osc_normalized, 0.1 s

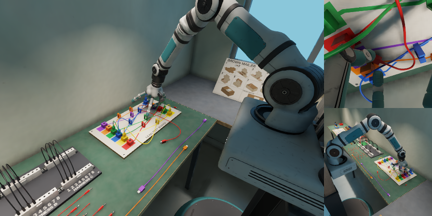R 658 -219 822, 23 -6 -97, 97 9 22, 90, tips 0 -20 146, 111 -36 129, 69 94 130, -13 18 148, -110 -36 130. Base. Camera 162 532 1367, 41 -74 -54, -85 -52 7

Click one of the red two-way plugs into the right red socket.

[0.010, 0.010, -0.003, 0.034, 0.078, -0.117, -0.12, 0.000, 0.000, 0.000, 0.000, 0.000, 0.000, 0.000, 0.000, 0.000, 0.000, 0.000, 0.000, 0.000, 0.000, 0.000, 0.000, 0.000, 0.000]
